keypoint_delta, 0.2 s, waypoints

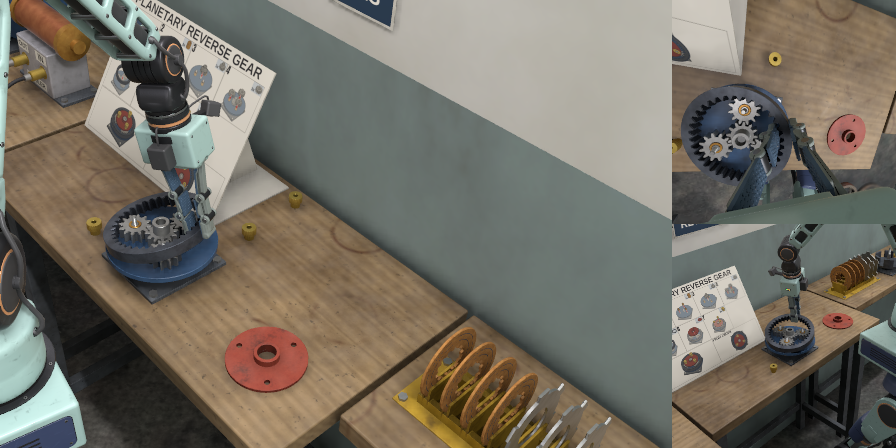R -161 825 979, 20 98 -8, 91 -21 -36, 19. Base. Camera 934, 5 64 77, 100 -7 0

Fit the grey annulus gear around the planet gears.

R504501499502499499485505507
